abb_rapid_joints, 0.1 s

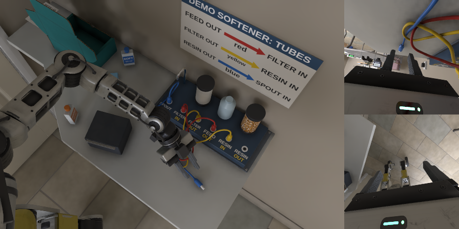R joints 108 45 -85 114 -71 101 -109, 371 -159 269, 0 0 -100, 0 -100 0, 110. L joints 71 57 -92 94 -76 32 -36, 525 184 50, 39 -60 -70, 84 54 1, 35. Torso joints 441. Base. Camera 427 -75 1005, 7 44 -90, 99 -16 0
T_ROB_R: MoveAbsJ [107.9,45.2,-84.5,114.0,-70.8,101.1,-108.8], vmax, fine, tool0;
T_ROB_R: g_MoveTo 110.0;
T_ROB_L: MoveAbsJ [70.7,57.4,-91.7,93.8,-76.5,31.9,-35.9], vmax, fine, tool0;
T_ROB_L: g_MoveTo 34.7;
Set_torso [441.3];
Set_base [0.0,0.0,0.0];

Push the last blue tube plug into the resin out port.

T_ROB_L: MoveAbsJ [66.3,55.6,-89.0,90.7,-71.1,29.7,-43.5], vmax, fine, tool0;
Set_base [0.0,0.1,0.0];
